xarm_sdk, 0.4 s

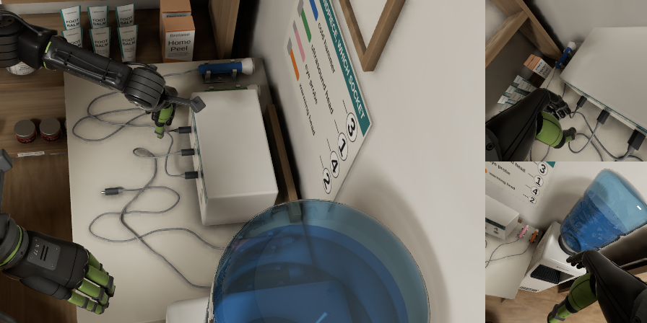R 425 3 377, 0 0 -100, 100 0 0, 96, tips 15 -12 123, 21 106 124, 4 106 125, -13 107 122, -28 104 102. L 500 490 90, 0 -19 -98, -16 -97 19, 27, tips 15 -25 124, 21 -68 125, 4 -68 125, -12 -68 122, -28 -69 109. Base. Camera 598 -342 1309, 6 53 -84, 99 8 12
right.set_servo_cartesian([425.3, 3.4, 377.4, -179.9, 0.0, 90.0])
right.set_gripper_position(850)
right.move_thumb(15.0, -12.0, 123.1)
right.move_index(21.1, 105.6, 124.2)
right.move_middle(4.0, 106.3, 125.3)
right.move_ring(-12.5, 106.7, 121.6)
right.move_little(-28.1, 104.4, 102.2)
left.set_servo_cartesian([500.5, 489.8, 89.7, 169.3, -1.5, -9.0])
left.set_gripper_position(242)
left.move_thumb(15.5, -25.4, 124.4)
left.move_index(21.1, -67.5, 125.3)
left.move_middle(4.3, -67.9, 125.5)
left.move_ring(-12.3, -67.8, 121.7)
left.move_little(-27.6, -69.4, 109.2)
base.move(0.0, 0.0, 0.0)

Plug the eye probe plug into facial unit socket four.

right.set_servo_cartesian([426.2, 3.2, 376.9, -179.9, 0.0, 90.0])
left.set_servo_cartesian([464.8, 451.6, 93.3, 172.3, -1.8, -55.1])
left.set_gripper_position(233)
left.move_thumb(15.4, -25.9, 124.3)
left.move_index(21.3, -67.9, 125.2)
left.move_middle(4.4, -68.2, 125.4)
left.move_ring(-12.5, -67.6, 121.6)
left.move_little(-28.1, -69.4, 109.2)
